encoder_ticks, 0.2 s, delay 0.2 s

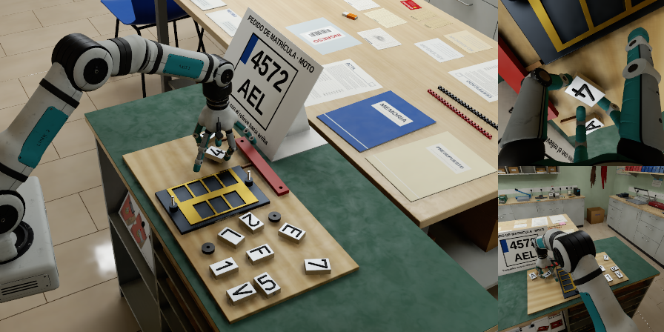R joints -24 42 77 0 60 -86, 647 257 890, 0 0 -100, -33 94 0, 54, tips 0 -35 146, 99 -33 140, 21 31 147, -19 26 145, -98 -32 140. Torso joints 606. Base. Camera 199 -1145 1990, 28 73 -62, 94 -35 1
1780,2528,2926,2050,2735,1071,54,0,-35,146,99,-33,140,21,31,147,-19,26,145,-98,-32,140,606,0,0,2048

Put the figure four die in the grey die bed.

1781,2514,2916,2050,2759,1070,39,0,-29,144,97,-31,142,18,24,145,-19,26,145,-90,-30,145,606,0,0,2048
